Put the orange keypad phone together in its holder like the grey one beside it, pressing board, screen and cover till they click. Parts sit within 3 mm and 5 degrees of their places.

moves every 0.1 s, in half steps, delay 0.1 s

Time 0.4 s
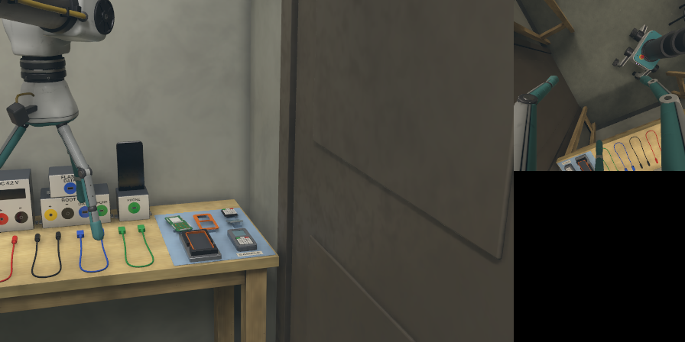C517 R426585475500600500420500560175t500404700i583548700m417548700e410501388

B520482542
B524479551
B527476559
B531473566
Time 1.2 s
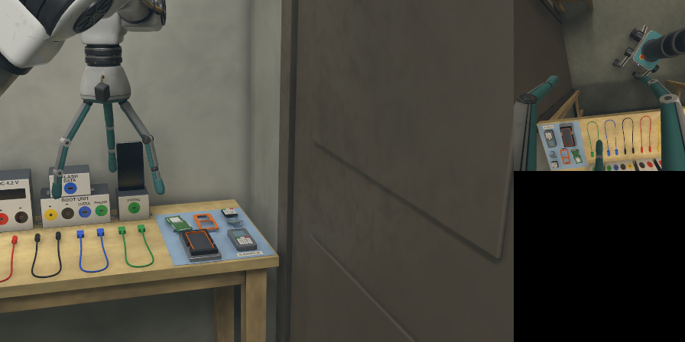C517 R436586526500600500404500529175t500404700i583548700m417548700e450501439

B541466586
B541466585
R496496499 B540467583
B538469580
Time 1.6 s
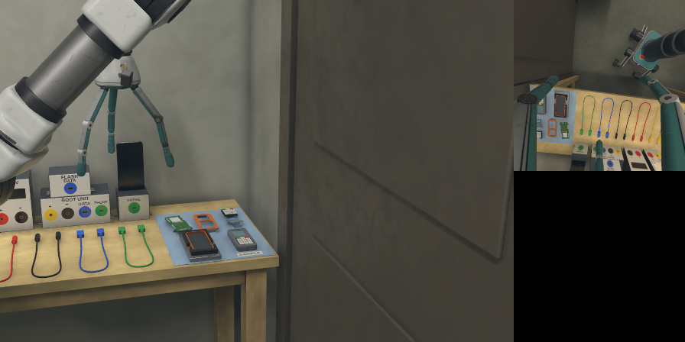C517 R431586562500600499400500505175t500404700i583548700m417548700e466500481

B535470576
B532472570
B529475563
B526478555
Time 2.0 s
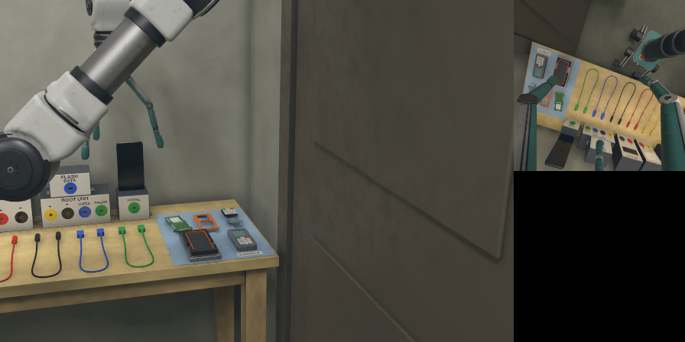C517 R420585590500600499401500485175t500404700i583548700m417548700e470500518

B521481546
B516485536
B512489526
B507493515
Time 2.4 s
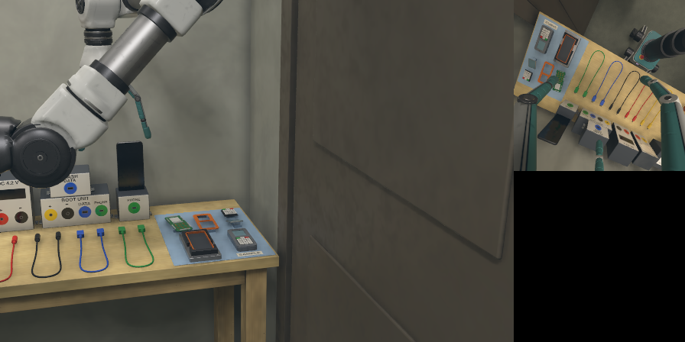C517 R412585605500600499404500474175t500404700i583548700m417548700e470500538

hold
hold
hold
hold
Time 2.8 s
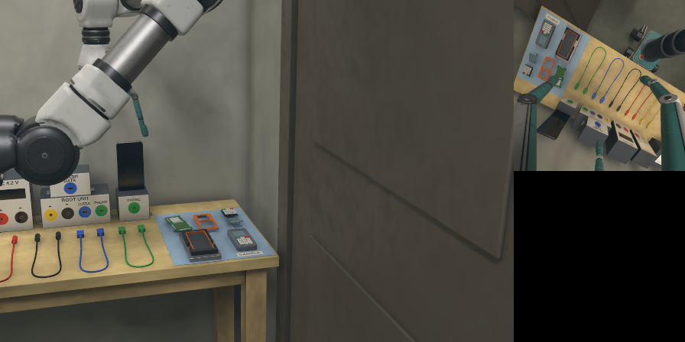C517 R411585605500600500404500473175t500404700i583548700m417548700e470500540

hold
hold
hold
hold
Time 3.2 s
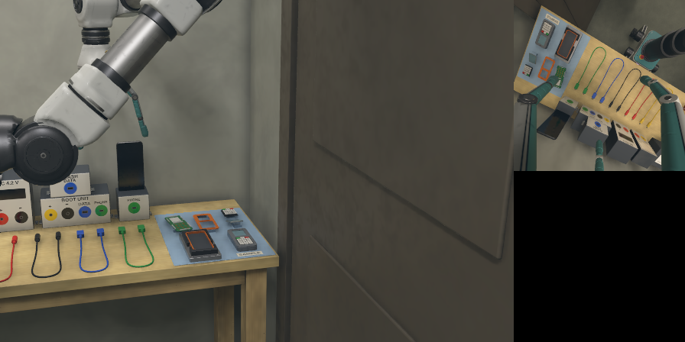C517 R411585606500600499404500473175t500404700i583548700m417548700e470500540

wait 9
R515516508500474500500t500501500i499499500m501499500
R533536516500446500500t500507500i494497500m506497500
R549554527500416500500t500512500i490494500m510494500
R554560530500400500500t500511500i490495500m510495500
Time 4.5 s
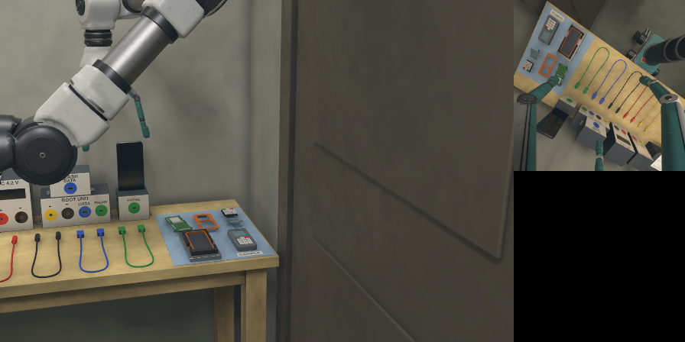C517 R414589607500600499410500456169t500409700i579545700m421545700e475506542

R550556529502390499500t500511500i491495500m509495500
R547552526502386499500t500511500i491495500m509495500
R544548523502384499500t500511500i491494500m509494500
R542546523500384498500t500511500i491494500m509494500
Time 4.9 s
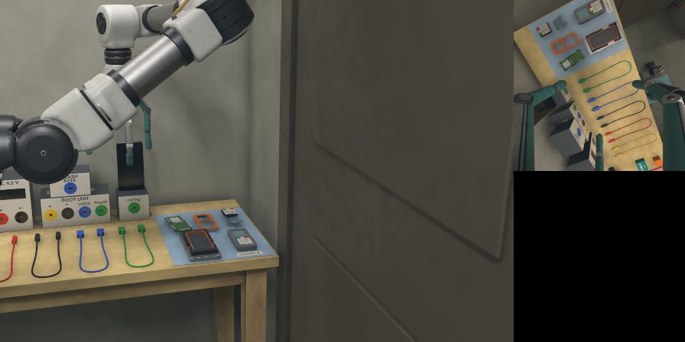C517 R423599613500600500453500412138t500425700i565538700m435538700e483519547

R540544522500384498500t500511500i491494500m509494500
R538542520500384498500t500511500i490495500m510495500
R538542520500384498500t500511500i490495500m510495500
R538542520500384498500t500511500i490495500m510495500
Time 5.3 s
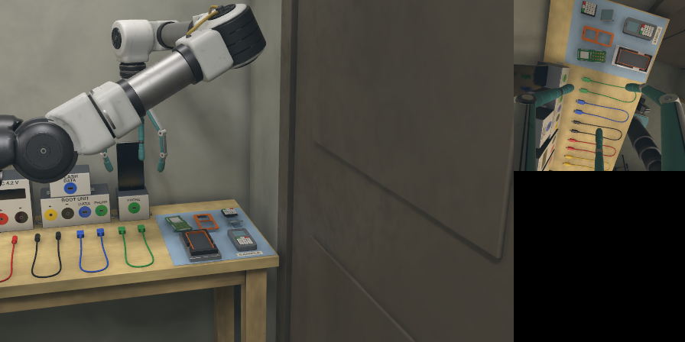C517 R430607617501600500518500402109t500440700i553531700m447531700e488528549

R538542522500384498500t500511500i490494500m510494500e525562508
R540544522500384500500t500506499i492495499m508495499
R542544523500384500500t500524496i470483494m530483494
R542546523500384498500t500501500i499499500m501499500
